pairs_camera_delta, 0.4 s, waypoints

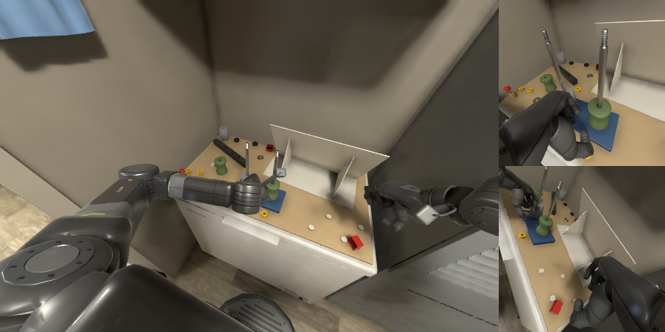R 342 128 451, 0 72 70, -17 -69 71, 26, tips 16 18 107, 17 75 108, 6 43 74, -10 40 66, -21 39 60. L 56 96 617, 46 49 74, 38 64 -67, 20, tips 17 -23 106, 17 -71 107, 6 -43 74, -10 -40 66, -21 -39 60. Base. Head 23 44. Camera 1480, 0 -72 -70

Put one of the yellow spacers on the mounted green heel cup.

R: position x=+1 y=+0 z=+0 rotation rx=+0.0 ry=+0.0 rz=+0.0 grip=+1 thumb thumb_x=+0 thumb_y=+0 thumb_z=+0 index index_x=+0 index_y=+0 index_z=+0 middle middle_x=+0 middle_y=+0 middle_z=+0 ring ring_x=+0 ring_y=+0 ring_z=+0 little little_x=+0 little_y=+0 little_z=+0 | L: position x=+9 y=+88 z=+47 rotation rx=+0.4 ry=-10.1 rz=-9.7 grip=+1 thumb thumb_x=+0 thumb_y=+0 thumb_z=+0 index index_x=+0 index_y=-1 index_z=+0 middle middle_x=+0 middle_y=+0 middle_z=+0 ring ring_x=+0 ring_y=+0 ring_z=+0 little little_x=+0 little_y=+1 little_z=+0 | base forward=+0 left=+0 turn_left=+0.0
